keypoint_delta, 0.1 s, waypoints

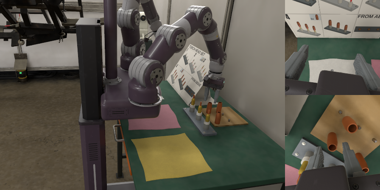R 376 506 1098, 0 100 -1, 86 0 -52, 40. L 165 338 1394, 46 88 10, 5 9 -99, 94. Base. Camera 1414, 2 41 91, 100 -4 0

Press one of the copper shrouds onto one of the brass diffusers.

R501518500498500500499500501 L500500500
